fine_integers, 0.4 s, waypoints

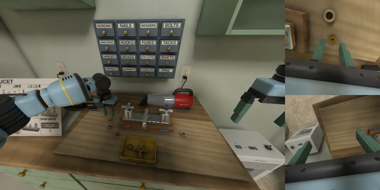R 425 -301 244, -1 0 -100, 0 100 0, 110. L 575 259 58, 0 1 -100, 1 100 1, 34. Base. Head 7 32. Camera 188 11 455, 84 10 -54, 12 -99 0
42489,-30136,24417,52,-31347,-18,11000,57460,25927,5833,-183,-31391,-148,3422,0,0,0,1249,5669

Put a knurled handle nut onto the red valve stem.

42461,-30164,24432,61,-31359,-5,11000,57453,25987,2547,-187,-31417,-162,3422,1,-21,0,1257,5659
